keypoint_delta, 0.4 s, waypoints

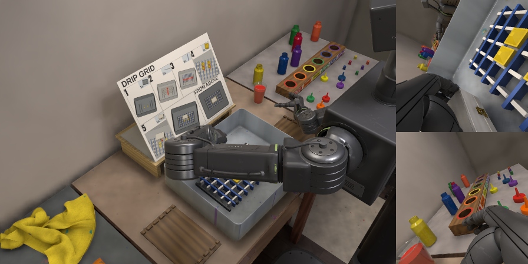R 357 985 1197, -67 34 66, 70 0 71, 81, tips 13 -10 103, 18 89 104, 4 90 106, -10 90 102, -24 88 85. L 60 994 931, -18 95 26, -72 5 -69, 81, tips 12 8 104, 18 -89 104, 3 -86 106, -11 -86 102, -23 -82 89. Base. Camera 1060, 0 70 71, 100 0 0

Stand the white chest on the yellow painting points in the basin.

R500500500500500500500500500t500501500i499500500m500500500r500500500l500500500 L503480497510499508492500490t500489502i500506502m500505500r500503500l499499500 B500500500
